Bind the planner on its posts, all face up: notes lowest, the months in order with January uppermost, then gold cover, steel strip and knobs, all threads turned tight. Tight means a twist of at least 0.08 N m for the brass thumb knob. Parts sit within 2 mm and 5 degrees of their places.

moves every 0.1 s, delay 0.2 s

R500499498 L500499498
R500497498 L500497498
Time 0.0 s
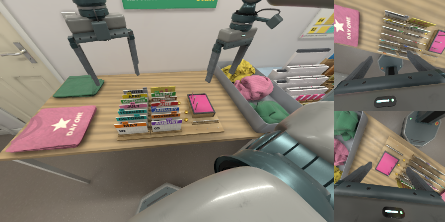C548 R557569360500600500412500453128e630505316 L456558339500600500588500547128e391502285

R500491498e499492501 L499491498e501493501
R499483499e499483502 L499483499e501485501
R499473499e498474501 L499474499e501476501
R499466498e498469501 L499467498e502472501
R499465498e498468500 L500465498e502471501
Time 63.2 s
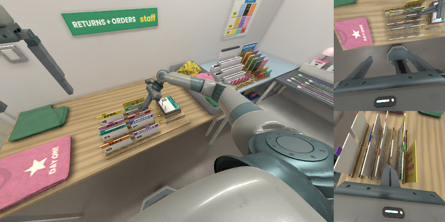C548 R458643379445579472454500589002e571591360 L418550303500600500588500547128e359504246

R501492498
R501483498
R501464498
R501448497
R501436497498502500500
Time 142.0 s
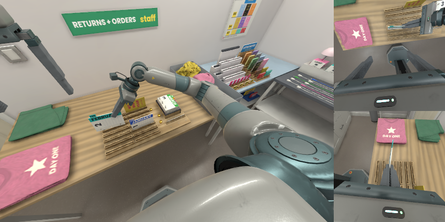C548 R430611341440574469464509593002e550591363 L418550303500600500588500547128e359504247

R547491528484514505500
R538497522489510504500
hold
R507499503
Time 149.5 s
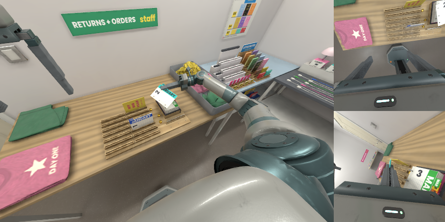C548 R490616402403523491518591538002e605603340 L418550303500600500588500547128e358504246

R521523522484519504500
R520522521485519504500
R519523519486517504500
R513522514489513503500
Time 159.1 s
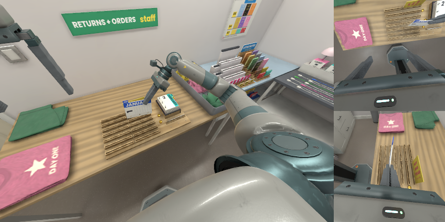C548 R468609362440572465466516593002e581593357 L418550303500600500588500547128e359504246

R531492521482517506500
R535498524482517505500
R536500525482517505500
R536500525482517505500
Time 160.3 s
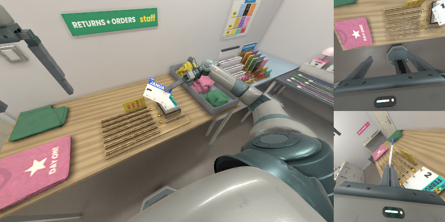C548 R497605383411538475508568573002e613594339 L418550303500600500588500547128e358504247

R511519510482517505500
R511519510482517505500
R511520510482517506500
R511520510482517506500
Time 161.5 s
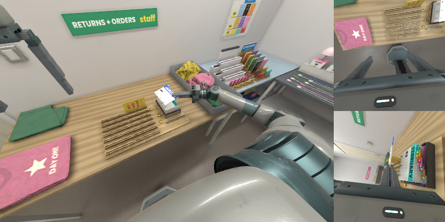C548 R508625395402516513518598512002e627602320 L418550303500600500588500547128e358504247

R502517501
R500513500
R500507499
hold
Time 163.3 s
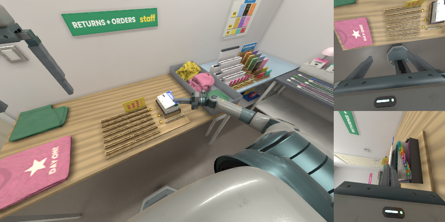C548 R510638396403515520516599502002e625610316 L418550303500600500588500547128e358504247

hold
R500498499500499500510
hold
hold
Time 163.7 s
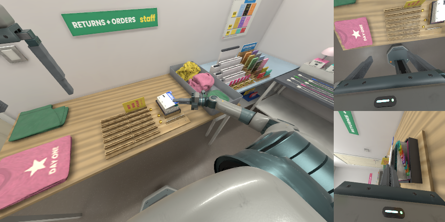C548 R510638396403515520516599502007e625610316 L418550303500600500588500547128e358504247

hold
R502499495
R506498489
R513497479
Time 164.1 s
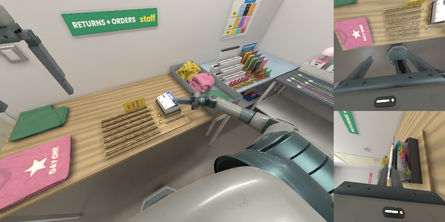C548 R510638396403515519516599502012e624610316 L418550303500600500588500547128e358504247

R519495470
R521493466502499499503
R517490467505496499500
R509487473509492497505
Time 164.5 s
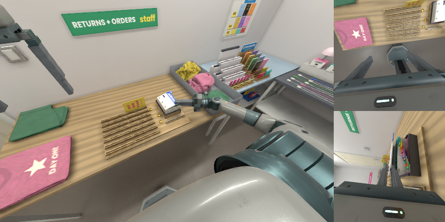C548 R514638390403516519516599502012e629608312 L418550303500600500588500547128e358504247

R500484481514488496500
R494481487517485495505
R492480490519483495500
R488481492519483495500
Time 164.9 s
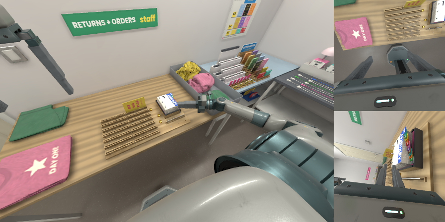C548 R517634382402517512519597514024e634603308 L418550303500600500588500547128e358504247

R481482495519483494500
R470484500519483494500
R458486507519483494500
R450488511519483494503
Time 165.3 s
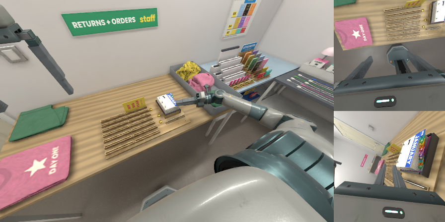C548 R513628380402522498520591538024e632600314 L418550303500600500588500547128e358504247

R446489514519483494500
R444489515519483494500
R444489515519483494500
R444489515520483494500
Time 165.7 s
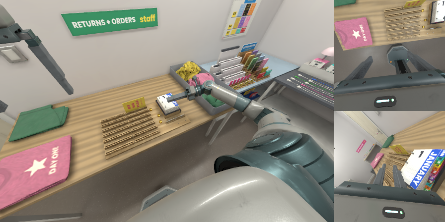C548 R498625384406530485515579559027e619604328 L418550303500600500588500547128e358504247

R445489515520483494500
R446490515520483494500
R449491514520483494500
R456494512519484494500
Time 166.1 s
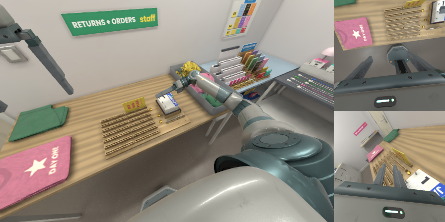C548 R480622389412540474506564577027e599605342 L418550303500600500588500547128e358504247

R466498509519484494500
R474502507519484494500
R480504506520483494500
R482505505520483494500
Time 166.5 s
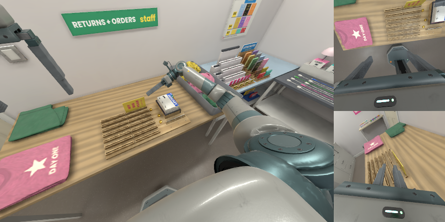C548 R466621393420551468494546588027e580601353 L418550303500600500588500547128e359504246

R483506505520483494500
R482506506519484494500
R482506506519484494500
R483505506519484494500
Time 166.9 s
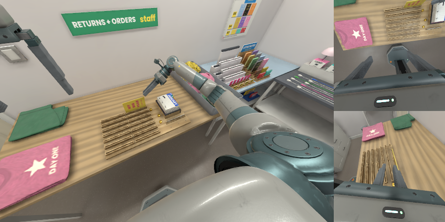C548 R460623395430563466479527594027e568596359 L418550303500600500588500547128e358504246

R483505506519483494500
R483510505518485495500
R482519502514488496500
R484530499510492497500
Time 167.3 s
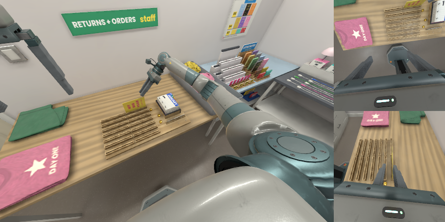C548 R454625398442575469461507592027e556590363 L418550303500600500588500547128e359504246

R488538497
R494538497
R498529498
R500518498
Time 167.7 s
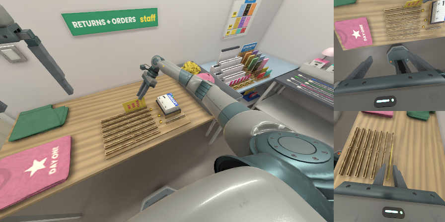C548 R450634398446579471454501589027e551591363 L418550303500600500588500547128e359504246

hold
hold
hold
R500499499500500500473
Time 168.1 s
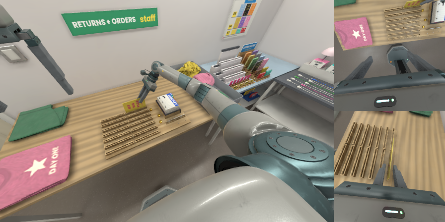C548 R449641398446579472454501589027e550595361 L418550302500600500588500547128e359504246

hold
hold
hold
hold
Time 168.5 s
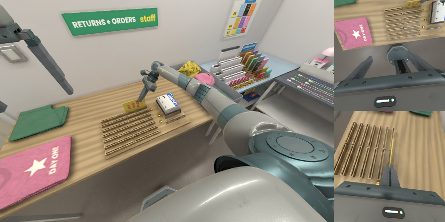C548 R449641398446579472454500589002e550595361 L418550302500600500588500547128e359504246

hold
R501492498
R501482498
R501464498
R501447498499500500500
R501436498498501501500
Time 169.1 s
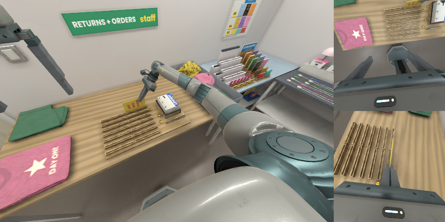C548 R449639398446579472454500589002e551594361 L418550302500600500588500547128e359504246

R502433498496503501500
R502437498491507503500
R503442498487511504500e502486504
R506449498483514505500
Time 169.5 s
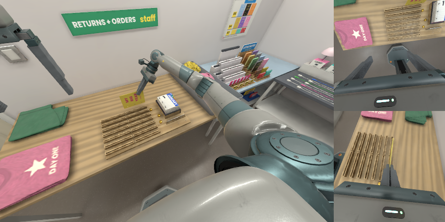C548 R449622398445578471456501590002e551586364 L418550302500600500588500547128e359504246

R512456497482516505500
R524469496481516505500
R536481495481517506500
R546492495481516506500
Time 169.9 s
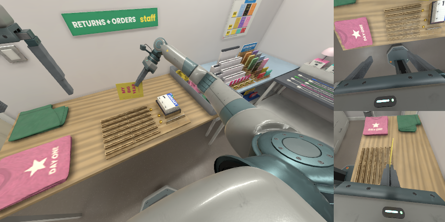C548 R451605397437571468468514594002e554582365 L418550302500600500588500547128e359504246

R551497495481517506500
R553500494481516506500
R554500494481516506500
R554500495481516506500
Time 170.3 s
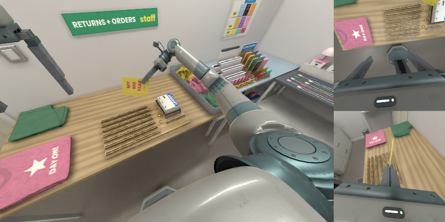C548 R463600396427560467484532593002e570588362 L418550302500600500588500547128e358504246

R554500495481516506500
R551502496481516505500
R548504496481516505500
R538509497481516505500
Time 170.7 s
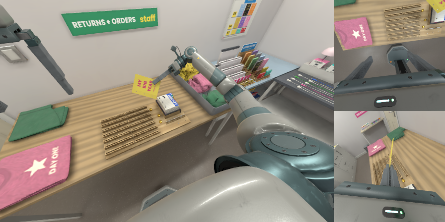C548 R480601395418548470498551586002e590593354 L418550303500600500588500547128e358504246

R529514498482516506500
R521518499482516506500
R518520500482516506500
R516521500481517505500
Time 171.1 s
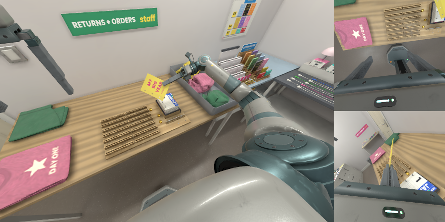C548 R494604395410537477510568573002e605596344 L418550303500600500588500547128e358504247

R516522500481517505500
R516521500481517505500
R517522500482516506500
R517522500482516506500
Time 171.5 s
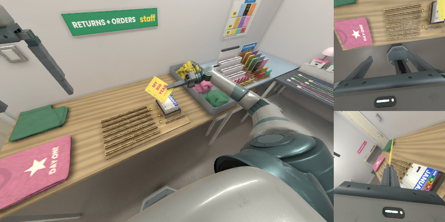C548 R500610395405528487517582554002e614599335 L418550303500600500588500547128e358504246

R517522501482516506500
R517522501481516505500
R517522501481516505500
R517522501482516505500
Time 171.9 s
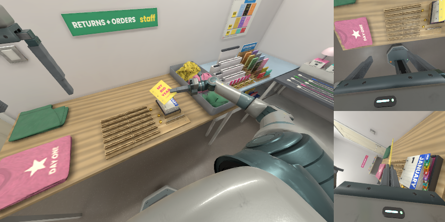C548 R506619396402520501519593530002e623602325 L418550303500600500588500547128e358504247

R515523501484515505500
R511522500488511504500
R507522499493507502500
R503518499
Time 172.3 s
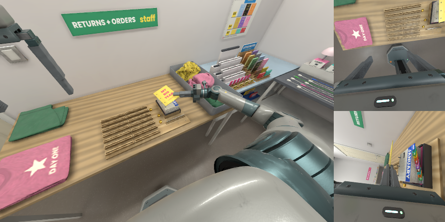C548 R511625397402516514518598510002e627603319 L418550303500600500588500547128e358504247

R501514499
R499508499
hold
hold
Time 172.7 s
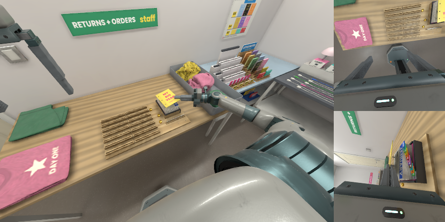C548 R512632397403515519516599503002e627606316 L418550303500600500588500547128e358504247

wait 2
R500498499500501500500
R501498499
R501498499500503500500
R501498499500503500500
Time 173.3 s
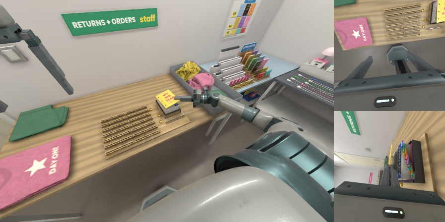C548 R512633397403516519516599503002e626607316 L418550303500600500588500547128e358504247

R501499500501504501500
R501499500501504501500
R500502500
R500505500500502500500
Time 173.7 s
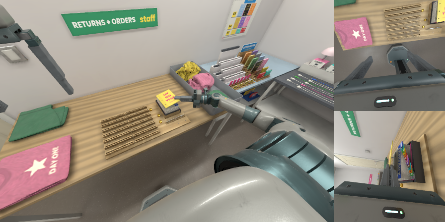C548 R513633397404516522517599502002e627607315 L418550303500600500588500547128e358504247

R500509499
R500510499500501500500
hold
hold
